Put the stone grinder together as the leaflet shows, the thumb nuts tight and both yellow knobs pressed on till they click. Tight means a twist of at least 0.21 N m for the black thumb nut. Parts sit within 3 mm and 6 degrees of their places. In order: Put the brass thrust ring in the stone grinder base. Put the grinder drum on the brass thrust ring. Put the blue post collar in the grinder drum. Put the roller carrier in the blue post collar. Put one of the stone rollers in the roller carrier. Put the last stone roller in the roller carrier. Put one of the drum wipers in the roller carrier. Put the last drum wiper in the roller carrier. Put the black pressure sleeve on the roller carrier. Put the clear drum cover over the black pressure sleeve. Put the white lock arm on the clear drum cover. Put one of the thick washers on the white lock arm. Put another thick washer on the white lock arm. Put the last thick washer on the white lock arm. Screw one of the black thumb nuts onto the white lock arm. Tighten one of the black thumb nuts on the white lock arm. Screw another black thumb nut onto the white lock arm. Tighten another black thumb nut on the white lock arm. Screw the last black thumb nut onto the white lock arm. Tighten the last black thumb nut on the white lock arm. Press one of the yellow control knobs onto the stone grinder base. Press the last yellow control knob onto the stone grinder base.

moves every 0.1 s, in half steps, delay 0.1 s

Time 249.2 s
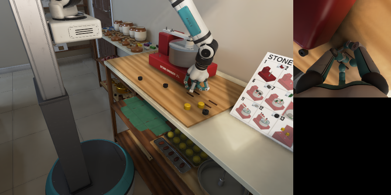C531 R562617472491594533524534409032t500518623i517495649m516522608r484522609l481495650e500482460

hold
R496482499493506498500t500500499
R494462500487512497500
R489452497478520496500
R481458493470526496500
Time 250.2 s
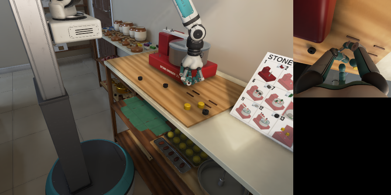C531 R555606466500600499493499400032t500518622i517496649m516522608r484522609l481495650e494463469

R450516462459536509500
R447524459460536511500
R447528461462532513500
R455526467470526513500
R468518476479518508500
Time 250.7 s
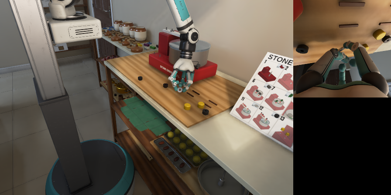C531 R542611456486593466465463414032t500518622i517496649m516522608r484522609l481495650e496467475

R481510485487510506500
R490502493
R495500497498502501500
hold
hold
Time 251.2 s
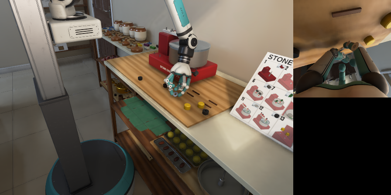C531 R538614452478588458459453422032t500518622i517496649m516522608r484522609l481495650e498472475

hold
R498504501
R498510501
R498510501
R498508501
hold
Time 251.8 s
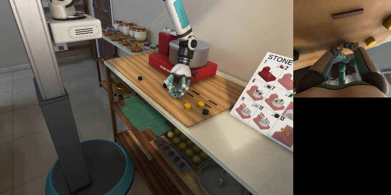C531 R538616452478588458459453422032t500518622i517496649m516522608r484522609l481495650e498473475

hold
Rt500500501
R498500499t500501499
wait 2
Ri507498500l493498500
hold
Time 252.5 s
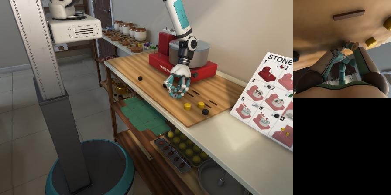C531 R538616452478588458459453422033t500519621i517496650m516522608r484522609l482496650e499474475

Rt500499501i507498500l493498500
Rt500499502i507497500l491497501
Ri509496501l490495502
Ri510495502l490495504
hold
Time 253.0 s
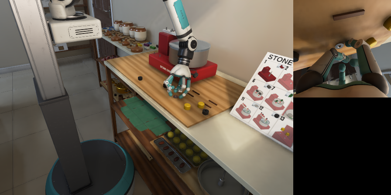C531 R537616452478588458459453422032t500518623i525494649m516522608r484522609l474495649e499474475

Ri497500501l503500501
Ri493502501l507500500
Ri493501500l508499500
Ri492500500l509498500
Ri493498500
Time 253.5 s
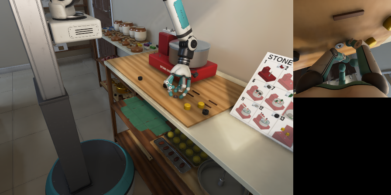C531 R538616452478588458459453422032t500518623i524495650m516522608r484522609l477496651e499474475

R498498499i497497500l501495500
R498484499
R498468501i507499500l492499500
R494454502t500500499i508500500l492501500
R489452505i507499500l492500500
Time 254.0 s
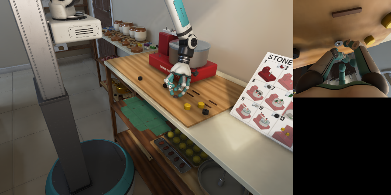C531 R538613452478588458459453422032t500518623i521493650m516522608r484522609l480493650e497471475

R491460505i505498499l493497499
R495474504
R496486501i501499498l498498498
Rt500500501i499500498l501499498
Ri499500498l502500498
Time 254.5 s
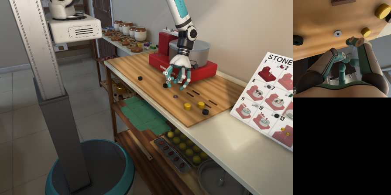C531 R536605453478588458459453422032t500518622i528491649m516522608r484522609l471491649e494464476

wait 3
Rt500496504i503499501m501501504r499501504l497499501
Rt500473520i517494505m506508521r494508521l483495504
Rt500438530i537488505m519527537r480527537l462488505
Rt500411520i550484500m529540533r471540532l454485500
Rt500424503i542486495m530541516r470541515l458486495
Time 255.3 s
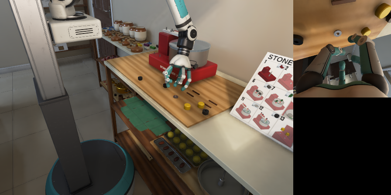C531 R536605453478588458459453422042t500489645i543486652m523531631r477531632l456486652e494464476

hold
Rt500480493r491512498
Rt500492497
hold
hold
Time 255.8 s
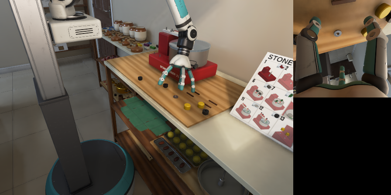C531 R536605453478588458459453422158t500411647i585472647m552572647r447572647l415472647e494464476

R499498498507512496500t500508500i498501500m499498500r502498500l502501500
R499498498516526491500t500512500i495502500m497496500r504495500l505502500
R497498497522540483500t500512500i492503500m495493500r505493500l508503500
R495500497527550478500t500509500i491503500m494492500r506492500l509503500
R495500497528556473500t500506500i490503500m494492500r506492500l510503500
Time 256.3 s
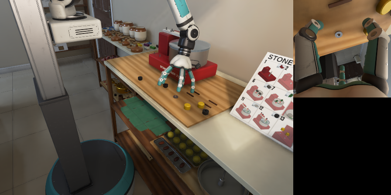C531 R536605453478593471443464427148t500421647i580474647m549568647r451567647l420474647e493461471

R495498497525556470500t500504500i490503500m494492500r506492500l510503500
R495498497519550472500t500504500i490503500m494492500r506491500l510503500
R496500499514540477500t500504500i490503500m494492500r507491500l510503500
R496500499508528483500t500506500i490503500m494492500r507491500l510503500
R496498501505518488500t500507500i490503500m494492500r507491500l510503500
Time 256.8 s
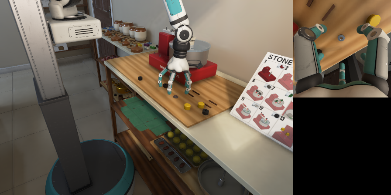C531 R536605453495600498410494458120t500430647i564479647m540555647r461554647l436479647e488455462

Rt500507500i490503500m494492500r507491500l510503500
R498498499t500508500i489504500m494491500r507491500l510503500
Rt500508500i489504500m493491500r507490500l511504500
Rt500508500i489504500m493491500r507490500l511504500
Rt500509500i489503500m493491500r507490500l511504500
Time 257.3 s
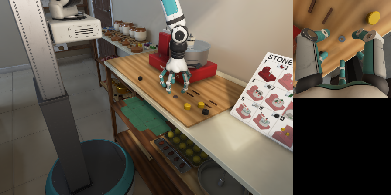C531 R536605453500600500406500465091t500441647i549484647m531542647r471540647l451484647e487453461

Rt500510499i489503499m493490499r507490499l511504499
Rt500510499i489504499m493490499r506491499l511504499
Rt500510500i489504500m493490500r506491500l511503500
Rt500511500i489504500m493490500r506491500l512503500
Rt500511500i495501500m497496500r503496500l505501500
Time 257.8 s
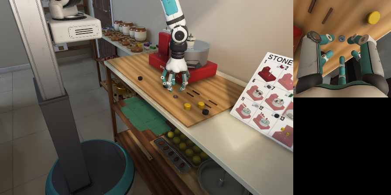C531 R536605453500600500406500465058t500456646i533490647m520528647r481526646l467490647e487453461

Rt500511500i495501500m497496500r503496500l505502500
Rt500511500i497501500m498497500l504501500
Rt500502499i494502498m496494498r504495498l507502498
Rt500511495i481506491m488483491r511485491l519506491
Rt500502500i499500500m500499500r499501500l500501500
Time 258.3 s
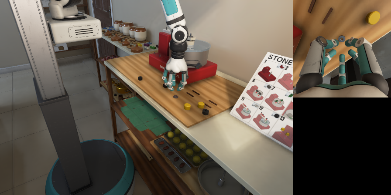C531 R536605453500600500406500465036t500472646i524492647m515521647r486520646l476492647e487453461

Rt500504499i496501498m497497498r502497498l504502498
Rt500510496i489504493m493491493r507491494l511504493
Rt500499502i506498503m504505503r496505503l494498503
Ri510497505m506508505
hold
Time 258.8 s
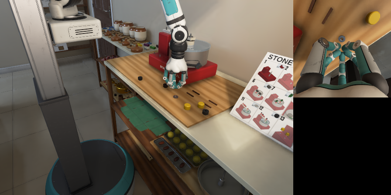C531 R536605453500600500406500465014t500481643i512496641m508510641r493510641l488496641e487453461

R500502500
R506518498l498499500
R512536499500502500500
R510546497
R504544499
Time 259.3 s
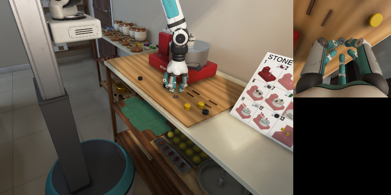C531 R537610453500600500406500465033t500475647i524492647m514520647r485520647l477492647e490457460

R498534499499500498500
R498522501
R498510501
R498502501
hold
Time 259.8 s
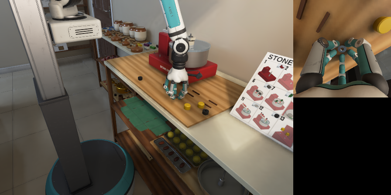C531 R538618453500600500406500466033t500475647i524492647m514520647r485520647l476492646e493464460

hold
Rt500504500i497501500m498497500r502497500l503501500
Rt500507500i493502500m496494500r504494500l506502500
Rt500506500i490503500m497496500r506492500l509503500
Rt500505500i495502500m497496500r503496500l505502500
Rt500505500i495502500m497496500r503496500l505502500
